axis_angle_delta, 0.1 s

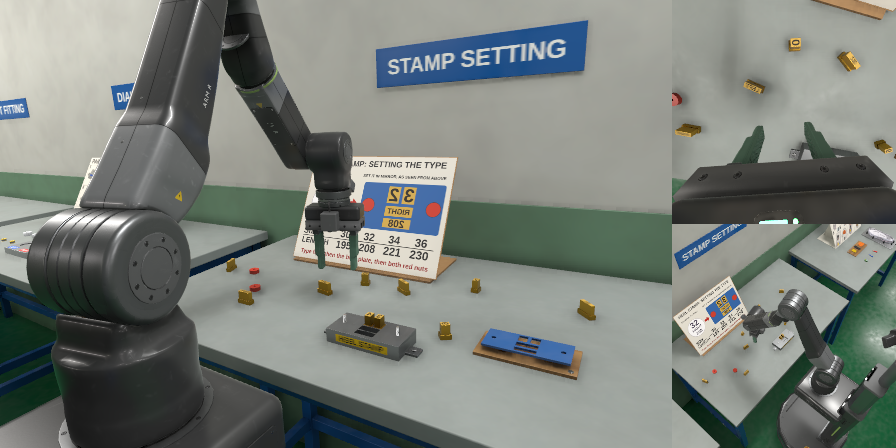R 531 33 95, 0 0 -100, 31 -95 0, 57. Base. Camera -179 -455 392, 80 55 -24, 55 -83 -5

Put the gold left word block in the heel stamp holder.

position: 1.9 3.1 -0.2; rotation: 0.00 0.00 -1.00 15.5
base: 0.0 0.0 0.0
